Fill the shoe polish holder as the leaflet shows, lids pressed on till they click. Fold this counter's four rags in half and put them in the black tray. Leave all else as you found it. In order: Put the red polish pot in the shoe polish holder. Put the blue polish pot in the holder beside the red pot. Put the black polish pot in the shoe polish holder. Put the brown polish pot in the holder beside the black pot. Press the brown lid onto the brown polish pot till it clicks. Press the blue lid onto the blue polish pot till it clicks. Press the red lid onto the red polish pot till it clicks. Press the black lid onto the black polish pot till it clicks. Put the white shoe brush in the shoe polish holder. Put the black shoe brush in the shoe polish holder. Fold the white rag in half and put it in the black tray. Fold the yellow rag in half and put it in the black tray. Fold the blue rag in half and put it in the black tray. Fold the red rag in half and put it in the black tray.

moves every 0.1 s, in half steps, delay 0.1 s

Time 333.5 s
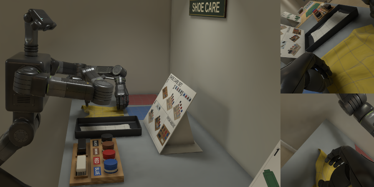C515 R428639703499600503486497599048t515515624i521579626m504578625r487579622l472581610e461599605 L474648708500600498486502599003t515462625i521444625m504444625r487444622l473442609e405604769

L499492498
L497486499t500502500i500498500m500498500r500498500l500498500
L497482499t500507500i500493500m500493500r500493500l500493500
L496482500t500513499i500488500m500487500r500492499l500492500
L493484508t500512499i500488500m500488500r500491500l500491500
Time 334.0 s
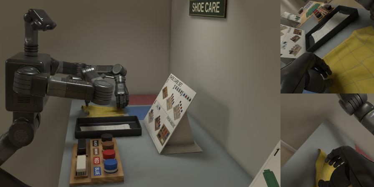C515 R428639703499600503486497599048t515515624i521579626m504578625r487579622l472581610e461599605 L473646708500600498486502599012t515466625i521440625m504440625r487439622l473437609e405603769

L489486517t500508500r500491500l500491500
L490492516l500494500
hold
L497498499
